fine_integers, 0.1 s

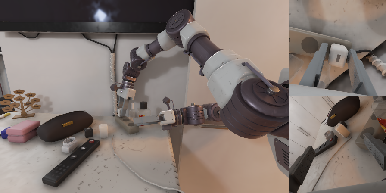R 308 473 73, -7 99 -16, 87 -1 -49, 103. L 450 579 46, -17 22 -96, 80 60 0, 40. Camera -218 417 320, 96 6 -26, 7 -100 2
30841,47254,7257,-15055,-9535,-7175,10317,44973,57913,4554,-12974,-25759,-1801,3977

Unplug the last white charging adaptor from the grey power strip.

30888,47161,6406,-15364,-9511,-6916,10400,44980,57942,4124,-12976,-25775,-1803,3977
